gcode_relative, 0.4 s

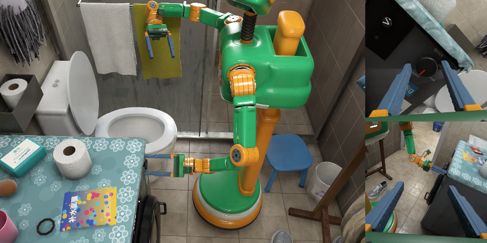R 361 -103 1010, -25 88 -41, 93 33 16, 80. L 394 284 785, 100 0 -1, 1 -65 76, 54. Camera 240 937 1751, 2 -67 -74, -100 -4 0

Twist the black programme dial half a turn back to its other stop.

T2 G91 G1 X1.1 Y0.1 Z0.6
